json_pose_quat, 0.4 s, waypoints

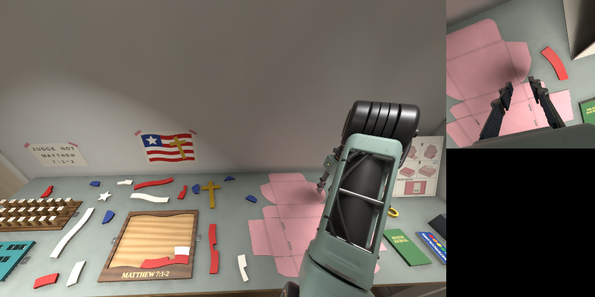R 503 -343 882, -1 0 -100, -3 -100 0, 43. Base. Camera 7 135 1491, 80 0 -60, 0 -100 0
{"arm": {"position": [0.503, -0.343, 0.882], "rotation": [0.001, -1.000, 0.013, 0.005], "gripper": 0.043}, "base": [0.000, 0.000, 0.000]}

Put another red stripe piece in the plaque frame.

{"arm": {"position": [0.507, -0.455, 0.859], "rotation": [-0.003, -0.986, -0.165, 0.004]}}
